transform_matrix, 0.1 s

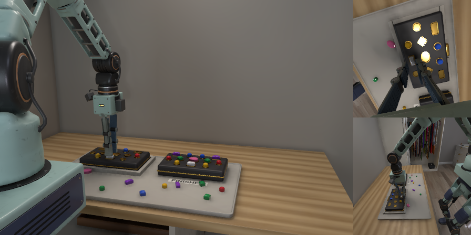R 574 77 82, 0 0 -100, 100 -1 0, 22. Base. Camera -350 -375 417, 95 23 -23, 24 -97 0
matrix: 0.014 1.000 0.001 0.574 1.000 -0.014 0.001 0.077 0.001 0.001 -1.000 0.082; gripper: 0.022
base: 0.000 0.000 0.000

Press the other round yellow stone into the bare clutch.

matrix: 0.015 1.000 0.000 0.556 1.000 -0.015 0.002 0.041 0.002 0.000 -1.000 0.084; gripper: 0.030
